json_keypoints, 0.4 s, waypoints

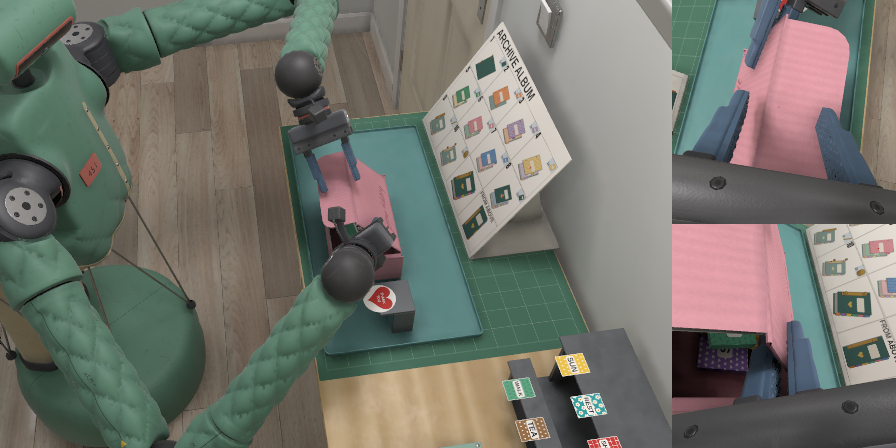R 749 -183 127, 18 88 -43, 72 18 67, 7. L 679 -123 186, 40 -56 -72, -91 -21 -35, 56. Base. Camera 743 -1093 1217, -5 64 -77, 100 7 0
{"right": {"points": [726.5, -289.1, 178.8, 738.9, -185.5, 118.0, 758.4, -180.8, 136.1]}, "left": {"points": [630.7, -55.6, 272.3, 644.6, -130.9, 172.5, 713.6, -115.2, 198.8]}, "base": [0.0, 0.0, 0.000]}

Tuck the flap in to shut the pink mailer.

{"right": {"points": [723.2, -289.6, 176.0, 738.1, -185.0, 117.6, 755.4, -180.9, 134.7]}, "left": {"points": [645.9, -52.1, 236.4, 660.2, -127.3, 136.5, 729.2, -111.5, 163.1]}, "base": [0.0, 0.0, 0.001]}
